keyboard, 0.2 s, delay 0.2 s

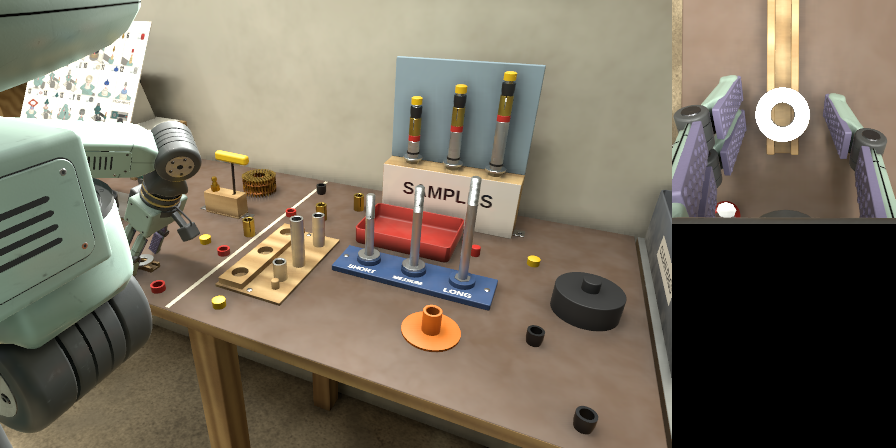R -359 449 741, -45 87 21, 43 0 90, 58. Base. Camera 1236, 0 47 88, 100 1 0

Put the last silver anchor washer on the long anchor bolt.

> x40
